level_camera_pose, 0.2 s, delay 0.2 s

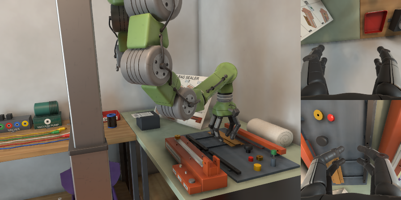R 280 384 975, 1 100 3, -96 2 -27, 31, tips 18 -23 146, 18 24 147, -18 23 146, -18 -23 146. L -147 144 1644, -2 97 26, -99 2 -15, 126, tips 18 74 147, 18 -74 147, -18 -74 147, -18 74 147. Base. Camera 472, -1 22 98, 100 6 0
R570596494501600503404502473031t500500500i500500500m500500500r500500500 L463536661498597526401502485126t500500500i500500500m500500500r500500500 B500500500

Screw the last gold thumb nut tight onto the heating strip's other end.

R592600482501600501416501446031
